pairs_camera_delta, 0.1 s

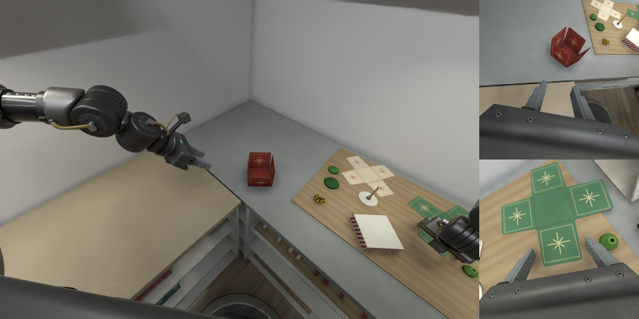R 630 255 574, 53 37 76, 44 65 -62, 96. L -114 1 578, 56 30 77, 48 64 -61, 46. Base. Camera 1419, 0 -69 -73

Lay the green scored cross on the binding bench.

R: position x=-1 y=+5 z=+5 rotation rx=+0.2 ry=-0.1 rz=-0.1 | L: position x=-1 y=+0 z=-1 rotation rx=+0.0 ry=+0.0 rz=+0.0 | base forward=+0 left=+0 turn_left=+0.0
